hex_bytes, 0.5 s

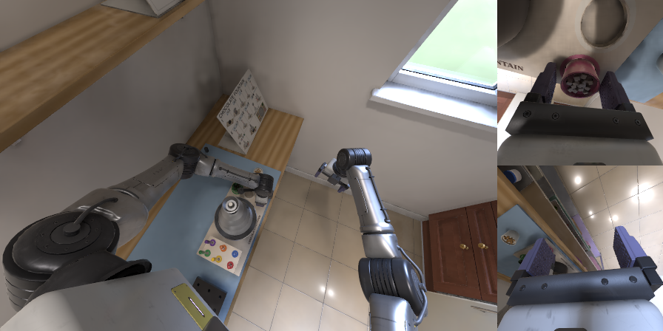R 335 633 266, 0 100 0, 77 0 -64, 94. L 64 814 248, 0 100 0, 21 0 98, 67. Base. Camera 1663, 0 88 47, 100 0 0

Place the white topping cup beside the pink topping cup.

80080080080080080000080180F6F780080080047C800800800
